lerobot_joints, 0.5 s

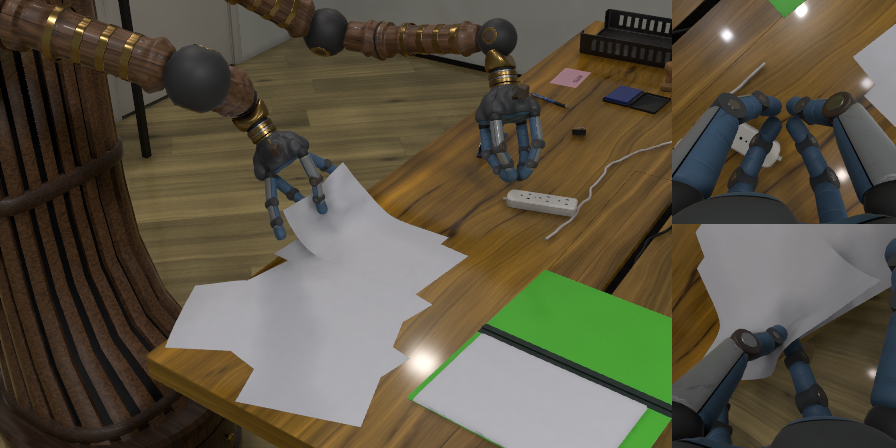R joints -15 79 -121 106 36 -93 -46, 485 225 43, 67 3 -74, -74 -3 -67, 0, tips 0 -8 181, 126 0 171, 2 8 183, -128 0 171. L joints 62 52 -62 75 71 -76 88, 814 471 111, 42 -42 -81, -10 -90 42, 15, tips 0 17 179, 17 0 179, 0 -17 179, -18 0 179. Torso joints 327. Base. Camera 1471 -1064 998, -50 69 -52, 82 58 -2
{"right_j1.pos": -15.1, "right_j2.pos": 78.7, "right_j3.pos": -121.0, "right_j4.pos": 105.8, "right_j5.pos": 35.8, "right_j6.pos": -92.6, "right_j7.pos": -46.4, "right_grip.pos": 0, "right_thumb_x.pos": 0.0, "right_thumb_y.pos": -8.3, "right_thumb_z.pos": 180.7, "right_index_x.pos": 126.2, "right_index_y.pos": 0.0, "right_index_z.pos": 171.3, "right_middle_x.pos": 1.9, "right_middle_y.pos": 8.2, "right_middle_z.pos": 183.0, "right_ring_x.pos": -127.7, "right_ring_y.pos": 0.3, "right_ring_z.pos": 171.1, "left_j1.pos": 62.2, "left_j2.pos": 51.6, "left_j3.pos": -62.0, "left_j4.pos": 75.2, "left_j5.pos": 71.0, "left_j6.pos": -75.9, "left_j7.pos": 87.6, "left_grip.pos": 8, "left_thumb_x.pos": 0.0, "left_thumb_y.pos": 17.3, "left_thumb_z.pos": 178.9, "left_index_x.pos": 17.3, "left_index_y.pos": -0.2, "left_index_z.pos": 178.7, "left_middle_x.pos": -0.1, "left_middle_y.pos": -17.2, "left_middle_z.pos": 178.6, "left_ring_x.pos": -17.8, "left_ring_y.pos": -0.5, "left_ring_z.pos": 179.2, "t1.pos": 326.9, "forward.pos": 0.0, "left.pos": 0.0, "turn_left.pos": 0.0}

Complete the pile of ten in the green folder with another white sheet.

{"right_j1.pos": -7.5, "right_j2.pos": 86.5, "right_j3.pos": -109.1, "right_j4.pos": 110.4, "right_j5.pos": 52.6, "right_j6.pos": -89.0, "right_j7.pos": -58.1, "right_grip.pos": 0, "right_thumb_x.pos": 0.0, "right_thumb_y.pos": 0.0, "right_thumb_z.pos": 176.3, "right_index_x.pos": 126.3, "right_index_y.pos": 0.0, "right_index_z.pos": 171.2, "right_middle_x.pos": 0.3, "right_middle_y.pos": -4.5, "right_middle_z.pos": 177.2, "right_ring_x.pos": -127.5, "right_ring_y.pos": 0.3, "right_ring_z.pos": 171.1, "left_j1.pos": 62.2, "left_j2.pos": 51.6, "left_j3.pos": -62.0, "left_j4.pos": 75.2, "left_j5.pos": 71.0, "left_j6.pos": -76.0, "left_j7.pos": 87.7, "left_grip.pos": 8, "left_thumb_x.pos": 0.0, "left_thumb_y.pos": 17.2, "left_thumb_z.pos": 178.9, "left_index_x.pos": 17.5, "left_index_y.pos": -0.5, "left_index_z.pos": 178.6, "left_middle_x.pos": -0.7, "left_middle_y.pos": -17.7, "left_middle_z.pos": 178.6, "left_ring_x.pos": -17.4, "left_ring_y.pos": -0.4, "left_ring_z.pos": 179.0, "t1.pos": 326.1, "forward.pos": 0.0, "left.pos": 0.0, "turn_left.pos": 0.0}
